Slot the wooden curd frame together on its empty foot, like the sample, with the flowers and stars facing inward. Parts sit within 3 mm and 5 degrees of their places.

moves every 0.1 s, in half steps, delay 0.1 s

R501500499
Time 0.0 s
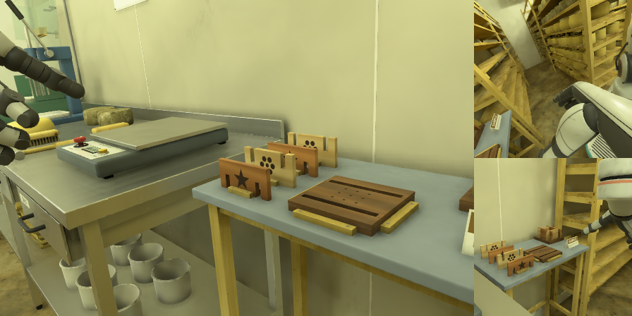C516 R442508356578561514508512401136t521485675i530648677m506649678r482650673l460647646e378422289

B502498501
B508491505
B515482510
B523473514
B529466517
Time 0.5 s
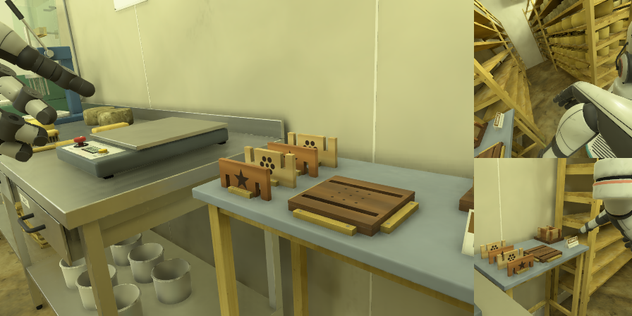C516 R447508359578561516510512401136t521485675i530648677m506649678r482650673l460647646e383422290

B535460521
B539456524
B542453526
B543451526
B543451526
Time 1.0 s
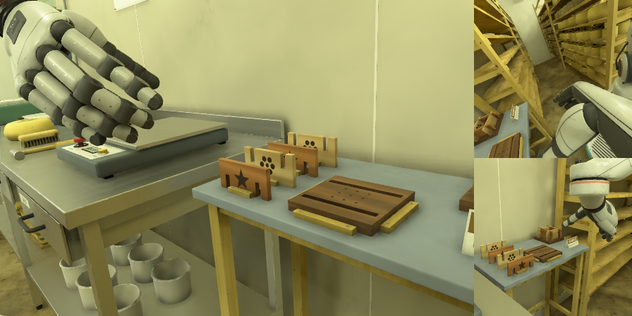C516 R468508369576561522518512402136t521485675i530648677m506649678r482650673l460647646e411422296

B541454525
B537458524
B533462521
B527468517
B520477512
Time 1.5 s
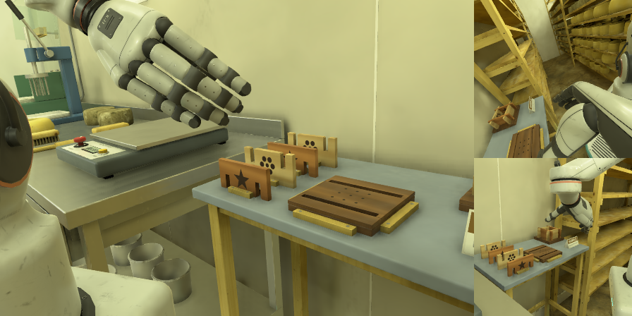C516 R494508385573562529527512405136t521484675i530648677m506649678r482650673l460647646e442422306

B513485508
hold
hold
hold
hold
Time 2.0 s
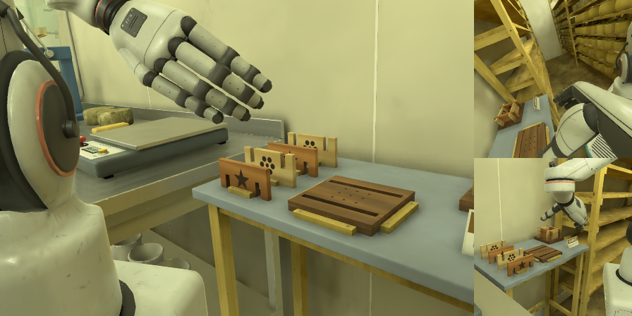C516 R498508388573561530529512405136t521484675i530648677m506649678r482650673l460647646e450422309

hold
hold
Rr500499500
Ri502500500m501500500r500474501l501492504
Ri503500500m502500500r501432485l504456509
Ri503500500m503500500r503414443l509416484
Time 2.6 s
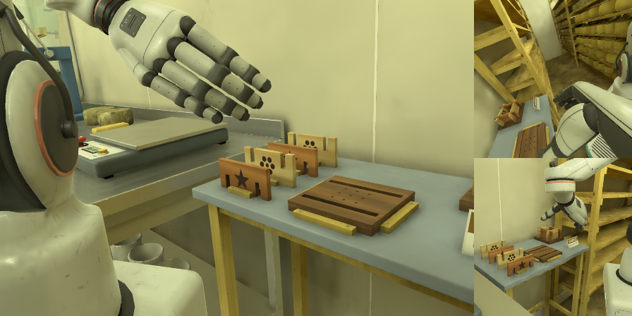C516 R499508388573561530529512405136t521485675i530648677m506649678r482642674l460645647e450422309

Rr503442428l509421443
Rr503480442l507459436
Rr501498481l501494458
Rr500500497l500502490
Rt500502501i500496501m500498500r500500497l500502495
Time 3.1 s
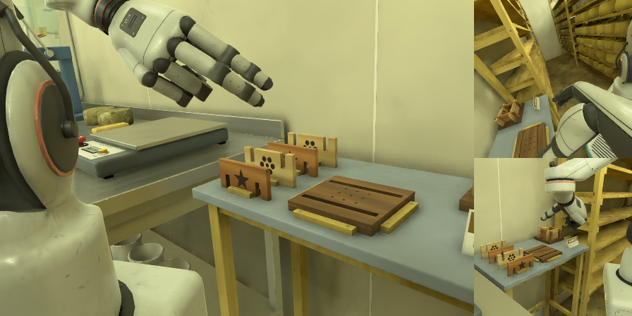C516 R499508389573561530529512405136t521484675i533648677m509649678r486557597l470554590e450422309

R503500505498502504500t500503501m500499500l500501497
R505500511497506510500t500512503i500492502m500494501r500500495l501500496
R508500519496510515500t500505501i500496500m500496500r500500499l501500499
R510502525495512521500t500504500i500496500m500494500
R512504531493514527500t500501499i501498499
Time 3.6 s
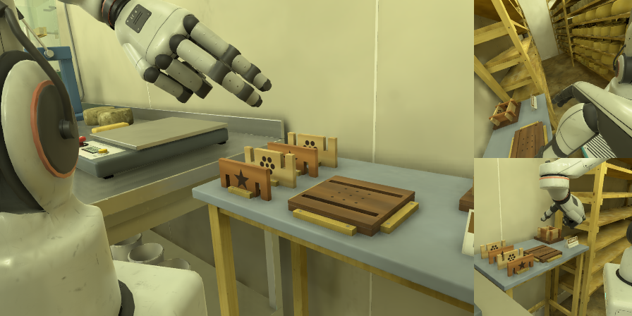C516 R499508391570567526524512404128t522493678i533640679m509644678r486557594l470555584e450421313

R514506534492516530500t500503500i501497500m500496500
R517508534495516531500t500504500i500496500m500496500
R518508536496516532500t500504500i500495500m500494500
R517508534497518534500t500504500
R518510536499518533500t500505500i500496500m500494500
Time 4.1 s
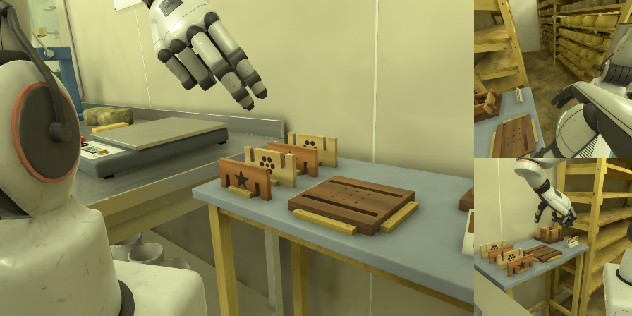C516 R501511398553584513508510401119t522497677i534636678m509639678r486557594l470555585e451422328

R517512534500516532500i500496500m500495500
R516512533500516532500t500505500i500496500m500494500
R518514532503516532500i500496500m500495500
R519516533506516533500t499505500i500494500m500494500
R519516530506518533500t499509500i500496500m500495500
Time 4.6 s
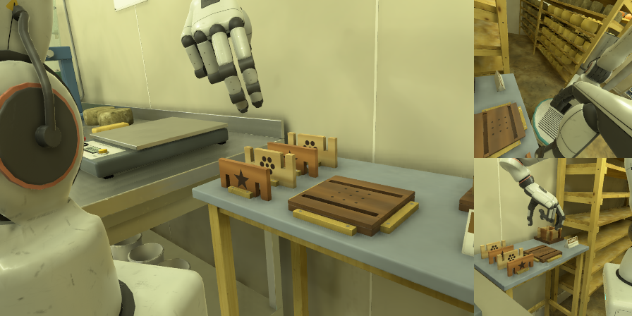C516 R505515409522597504485507401103t522504677i534628678m509629678r486557594l470555585e460427345

R518516529506518533500t500510500i500494500m500494500
R517516530508516531500t500509500m500495500
R517518530509516530500t500503500i500494500m500493500
R517520527512518531500t500502500i500495500
R517520527512518531500t500504500i500494500m500494500
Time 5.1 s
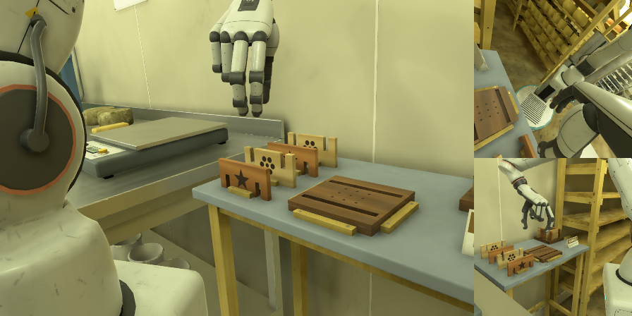C516 R508520418492599508467505406083t521516677i534620678m508620678r486557594l470555585e472435357

R517520527514518530500t500508500i500495500m500495500
R515522528515518531500t500505500i500494500m500493500
R514524527517518530500t500507500i500495500
R514526527517518530500i500493500m501493500
R514526527518518529500t500508500
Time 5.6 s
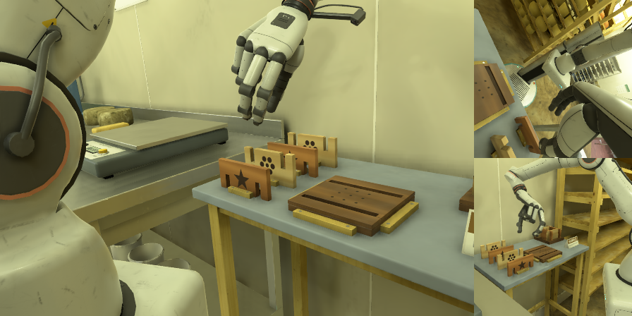C516 R511526428466591522450502413066t521523677i534611678m508610678r486557594l470555585e485444363

R513528525520518528500t500505500i500493500m500495500
R510530525521518526500t500504500i500494500m500494500
R510532525520518525500t500504500i500494500m500494500
R511534526520520525500t500505500i500495500m500495500
R510538525523520525500t500508498i500496499m500497499r500500498l500500499
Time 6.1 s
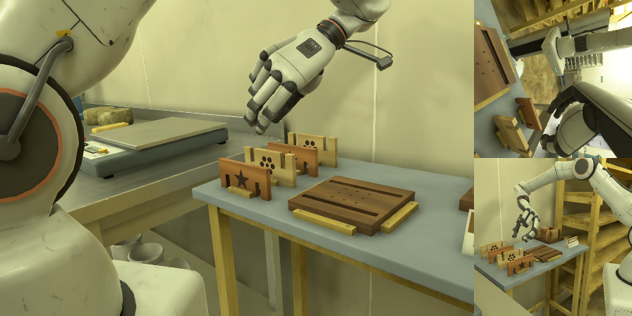C516 R514534437449574543436501423049t522531677i534601678m509601678r486557594l470555585e497454364

R508536519521516519500t500502500i500499500m500499500r500500499l500501500
R505530514514512512500l500500501
R500522507507506507500r500500501l500500501
R497514500
hold
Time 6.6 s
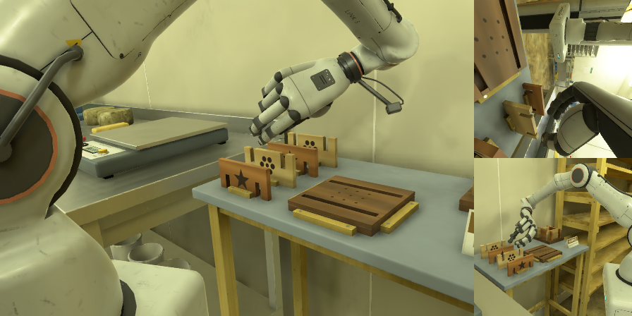C516 R516541443444558559427499432042t521535677i534598678m509599678r486557593l470556585e504461365

hold
hold
hold
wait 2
R496498498
hold
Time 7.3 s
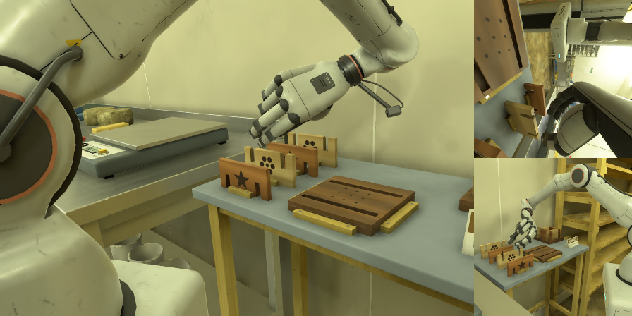C516 R515543443444557560427500432043t521535677i534598678m509599678r486557594l470556585e504461365

hold
hold
R497504502t500503500i500499500m500499500
R496514505t500507498i500497499m500497499r500500498l501500498
R494520509t500503500i500497500m500497500r499500500l501500500
R494526512t500503500m500499500r500500499l500500499
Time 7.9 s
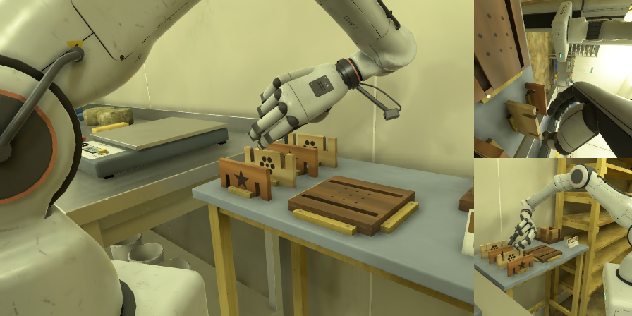C516 R515545444444557560427499432036t522539676i534597678m509597678r486557593l470556584e504462365

R493540510t500505499i500498499m500498499r500501498l500500498
R496554508t500503500i500496500m500495500r500500501l501500500
R496546505t500503500i500496500l501500501
R498528501m500496501r500500502
R499514498t500503500i500495500m500495500
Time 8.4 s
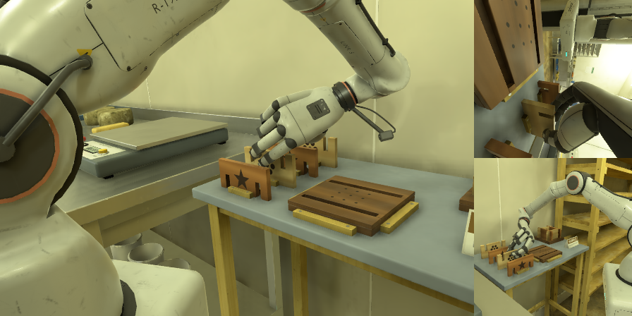C516 R514556447444557560427499432028t522543676i534592678m509592678r486557594l470555584e506468369

R499510498t500503500m500495500
Rt500503500i500496500m500494500
Rt500503500i500495500m500495500
Rt499503500m500495500
Rt499504500i500495500m500495500
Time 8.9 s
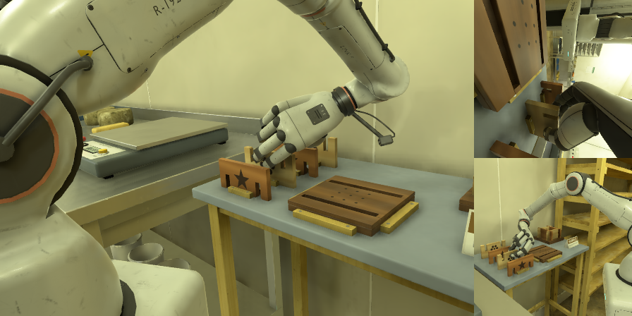C516 R514558447444557560427500432016t522547676i534585678m509583678r486557594l470556585e507469369

Rt500504500i500495500m500495500
Rt500499500i500495500m500494500
Ri500495500m500500499
Ri500494500
Rt500503499i500499499m500498499
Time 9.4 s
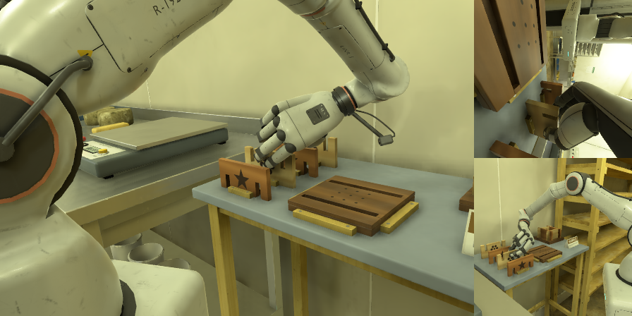C516 R514558447444557560427500432010t521547677i534578678m509579678r486557594l470556585e507469369

Rt501509498i499498499m500494499r500500498l500500499
Rt501514497i499497498m499492498r500500496l500500496
Rt501515496i498495498r500500496l501500496
Rt501513496i499494498m499493497r500500496l501501496
Rt501513496r500500496l501501496
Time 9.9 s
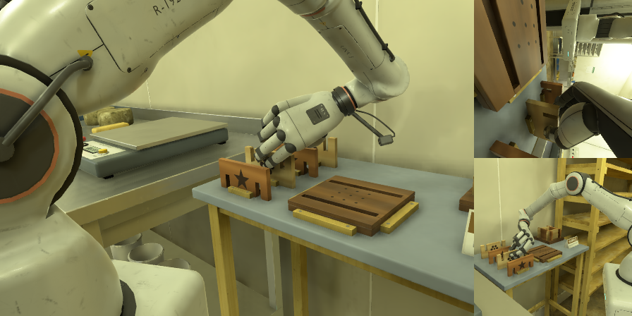C516 R514558447444557560427500432007t521549677i533578678m509577678r486557590l470556581e507469369

Rm500492497r500500496
Rr500501496l500501497
Rr500501496l500501497
R499496498
R499482498t501511497m499494497r499501496l500501497
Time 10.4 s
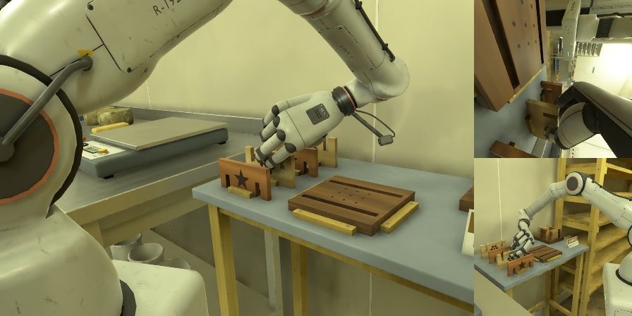C516 R514558447444557560427500432007t522549677i534578678m509577678r486557584l470558576e507469369

R499466498502498499500t500510497i498495498
R501450494504494492500r499502498l500501498
R503442490505490487500t500509497i499496498r500502499l500501499
R507446485509484481500t500509498m500495498r500502499
R508456484511476477500r500502499
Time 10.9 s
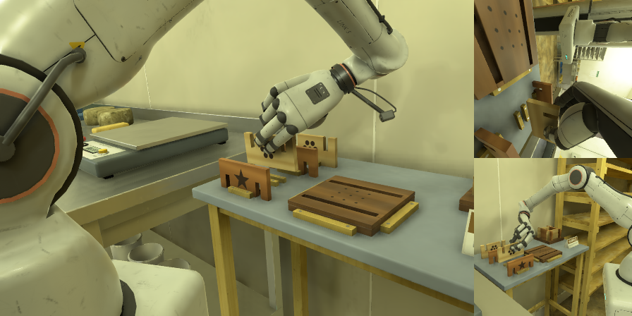C516 R515547446445559559431507428008t521548676i533578678m509577678r486560580l469559573e504462367

R510464483511474475500i499496499
R509470481511474475500
R509476481513472476500
R510478483511472477500
R510482483508472477500
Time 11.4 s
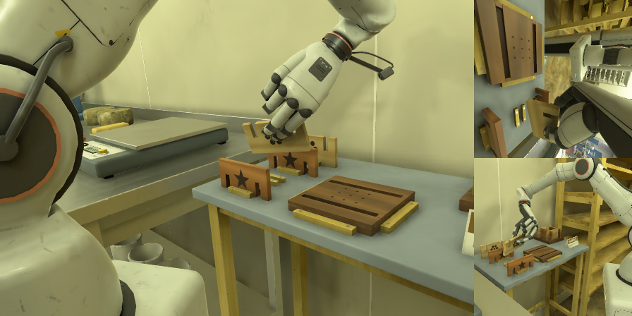C516 R518539441445565553455530416008t522548677i534578678m509577678r486561580l469560572e497453364

R509482481508470477500t500508498
R507484483508468480500
R510484483508468480500
R510486483506470481500
R510486483506468481500
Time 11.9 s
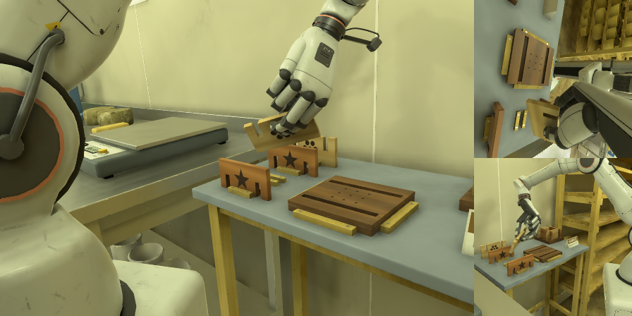C516 R521535436445572543488544411008t522548677i533578678m509577678r486561580l469560572e491447361

R508488484504468482500
R508490484504468482500
R510492483503466483500
R510490483503464483500
R508492484500464483500
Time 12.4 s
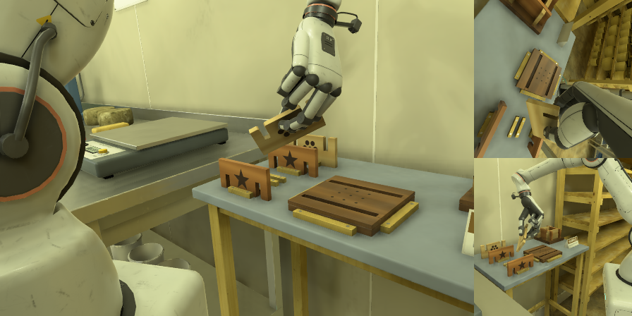C516 R524533431445578529523547415008t522548677i533578678m509577678r486561580l469560572e485442359

R508492484498466484500
R507494485498466487500
R507494485499466488500
R510494486498464487500
R508496484496464488500t499508498i500497499m499494497
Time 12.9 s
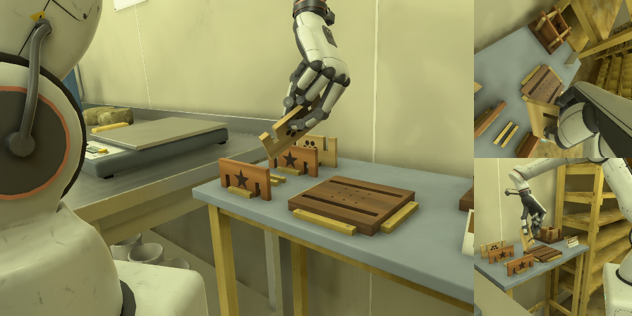C516 R527532426449585511555542428008t522548677i533578678m509577678r486561580l469560572e480438357

R507496485495464489500
R507496485495466489500
R505498487495464489500
R507500485493464490500
R507500485491464491500
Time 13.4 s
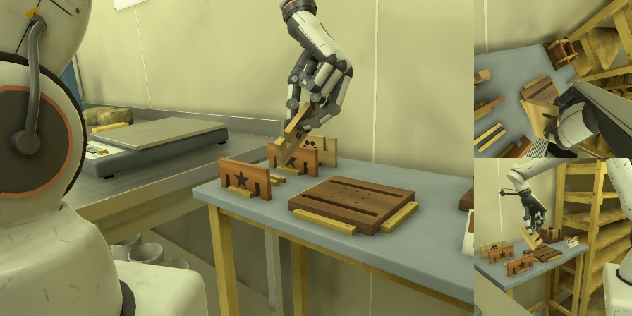C516 R529532422457590492578533448008t521548677i534578678m509576678r486561580l469560572e475435355

R506500488491464491500
R505500487491464491500
R505502487490466493500
R505504487487466492500
R505502487487466492500
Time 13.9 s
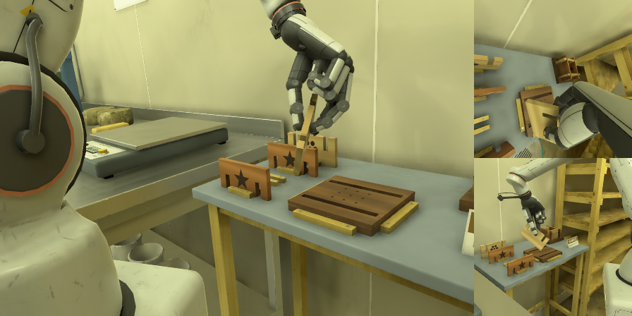C516 R532533417471591469595522478008t521548677i534578678m509576678r486561580l469560572e472433353

R504502485488466494500
R504504485488466494500
R504506485487466495500
R505506487485466496500
R504508485485466496500
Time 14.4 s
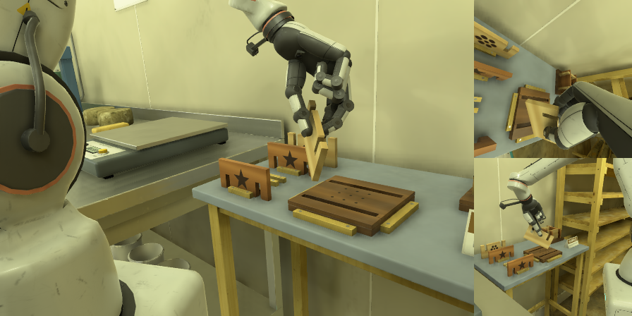C516 R534535412490586450598516508008t521548677i534578678m509576678r486561580l469560572e468431352

R504510485484466494500
R504510485484468494500
R502510486485468496500
R503512483483468497500
R503514483483468497500
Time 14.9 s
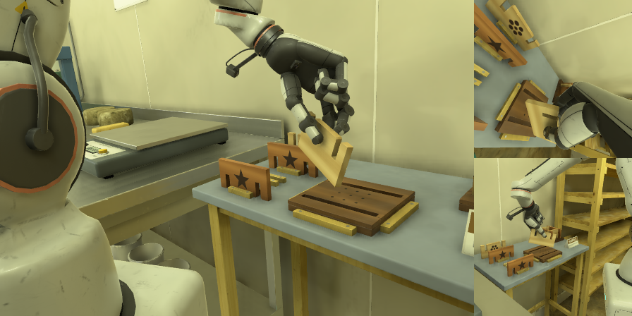C516 R537537408511577437592516536008t521548677i534578678m509576678r486561580l469560572e465430350

R504516485483468497500
R503518483482468498500
R502524482480468497500
R504528482482468498500
R504530485484474499500
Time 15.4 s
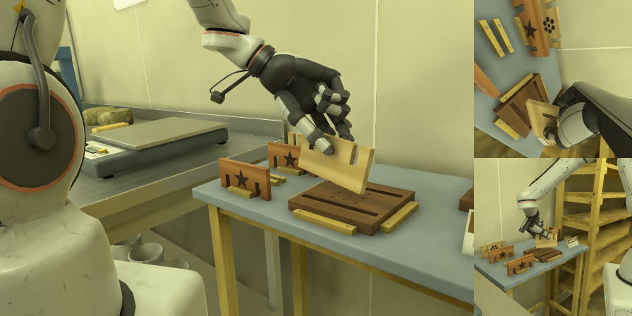C516 R539543404534564431578523559008t521548677i534578678m509576678r486561580l469560572e464429349

R502530489490482500500
R499524491494490499500
R501516494
R500510497
R500504497501500502500
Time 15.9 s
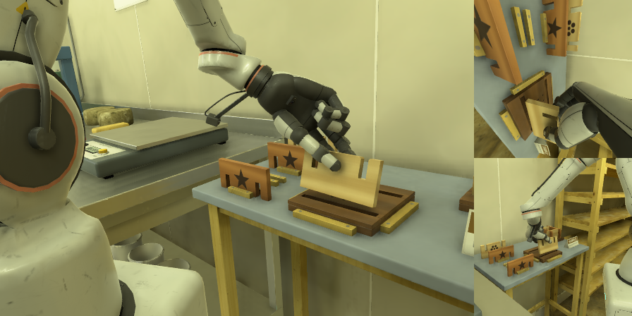C516 R540549402543558431570527566008t521548677i534578678m509576678r486561580l469560572e464430351

R499498498
hold
hold
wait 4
R502498499
hold
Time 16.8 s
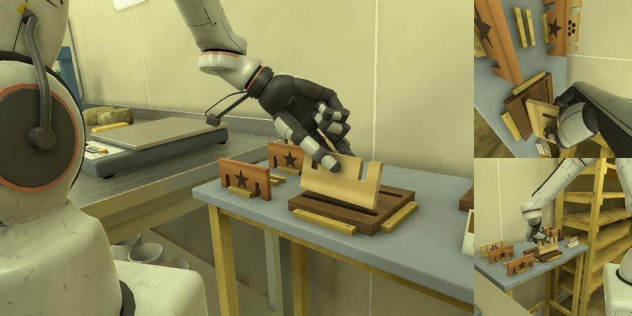C516 R540550402542559431570527566008t521548677i534578678m509576678r486561580l469560572e464430351

R500498497
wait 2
R503506500498496504500
R505512504496494505500
R504514502498496504500
R500510500
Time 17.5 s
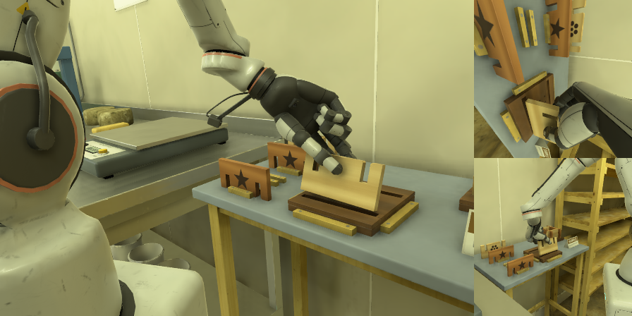C516 R541551402543559431568530567008t521548677i534578678m509576678r486561580l469560572e465431352

R502506496500500500500
R504504495499500498500
R500504497495500496500
R498506501494500495500
R498504501500500493500
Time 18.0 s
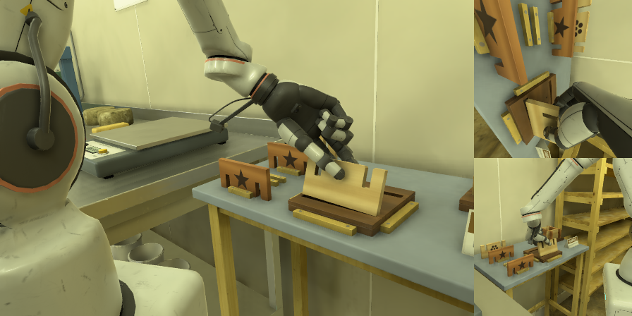C516 R542553402543557430568531567008t521548677i534578678m509576678r486561580l469560572e466432354

R499500498504500492500
R495498493510500490500
R491500491514500485500
R487500489514498482500
R487502489514500482500
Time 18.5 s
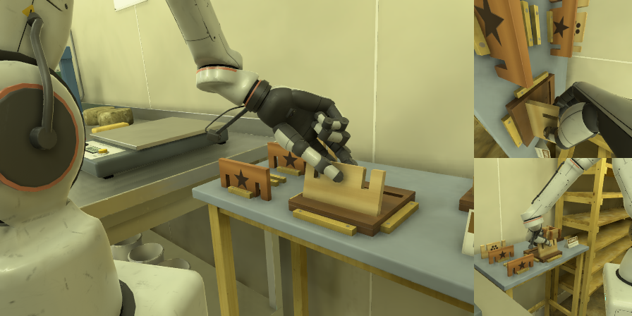C516 R541554402548557433570520568008t521548677i534578678m509577678r486561580l469560572e465432354

R489502488514500485500
R489502491511500487500
R493502493507500493500
hold
hold
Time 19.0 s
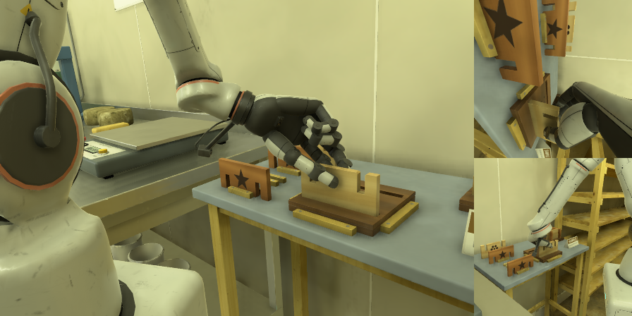C516 R539555400556558440572504570008t521548677i534578678m509576678r486561580l469559572e462431353

Rt500506498i499498499m500496498
Rt500502500i500499500m500499500
Rt500499500i500501500m500501500
Rt500499500i500501500m500502500
Rt500498500i500502500m500502500
Rt500498500i500503500m500502500
Rt500495500i500507500m500507500r500499502l500499502
Rt501498500i500507500m500509500r500498506l500500504
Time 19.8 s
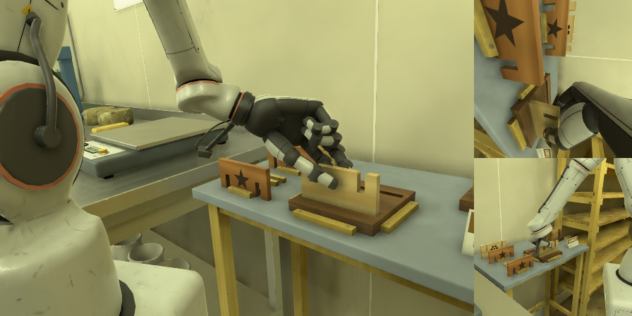C516 R539555400556558440572503570012t520545677i534580678m509579678r486561580l469560572e462431353

Rt501501499r500498505l501497507
Rr500498509l502496506
Rl501498506
Rt500501500r500499507l501499504
Rr500500503
